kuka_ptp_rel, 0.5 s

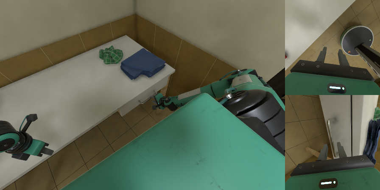R joints 25 63 -81 94 -35 -30 22, 507 -407 734, 76 8 -64, 64 6 77, 32. L joints 73 57 -96 124 71 -79 24, 443 238 964, 1 0 -100, -72 -69 0, 40. Torso joints 758. Base. Head -34 54. Camera 114 -42 1538, 48 -33 -82, -56 -83 0

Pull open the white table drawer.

R: PTP_REL {A1 1.08, A2 -5.52, A3 1.07, A4 -8.50, A5 -0.63, A6 3.57, A7 0.21}
L: PTP_REL {A1 0.00, A2 0.02, A3 -0.01, A4 0.05, A5 -0.02, A6 0.00, A7 0.03}
